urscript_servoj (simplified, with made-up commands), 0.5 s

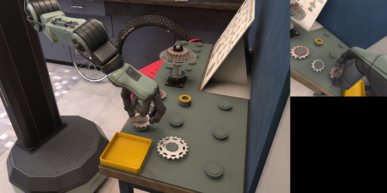R joints 22 25 77 20 -70 -36, 702 -158 48, -1 -1 -100, 98 21 -1, 42, tips 19 26 148, 31 83 149, 8 90 149, -14 52 68. Torso joints 697. Camera 1033 -659 530, -44 69 -57, 85 52 -3
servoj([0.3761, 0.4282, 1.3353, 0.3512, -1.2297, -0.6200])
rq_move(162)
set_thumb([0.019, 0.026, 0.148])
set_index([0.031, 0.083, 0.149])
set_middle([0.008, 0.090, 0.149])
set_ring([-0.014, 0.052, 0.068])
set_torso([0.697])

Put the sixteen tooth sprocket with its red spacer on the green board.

servoj([0.3759, 0.4226, 1.3022, 0.3567, -1.1886, -0.6360])
rq_move(194)
set_thumb([0.020, 0.037, 0.146])
set_index([0.030, 0.079, 0.148])
set_middle([0.008, 0.084, 0.147])
set_ring([-0.014, 0.052, 0.069])
